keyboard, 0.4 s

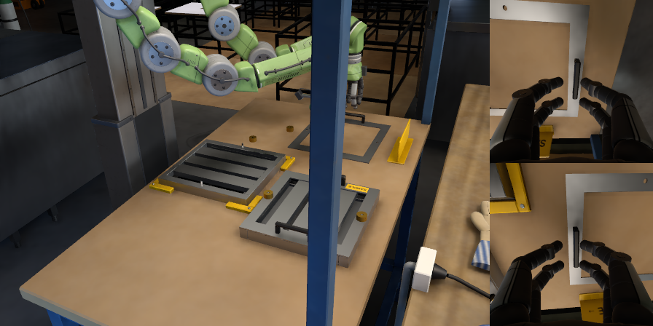R 214 637 1283, 5 100 3, 47 -5 88, 26, tips 19 -21 147, 18 21 147, -18 21 147, -18 -20 147. L 346 629 1506, 5 100 0, 46 -2 89, 26, tips 18 21 147, 18 -20 147, -18 -20 147, -18 21 147. Base. Camera 709, -3 49 87, 100 5 0

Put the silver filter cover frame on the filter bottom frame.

R> d14 f4 w2 k1 j3 x1 L> d8 f7 w7 e1 j2
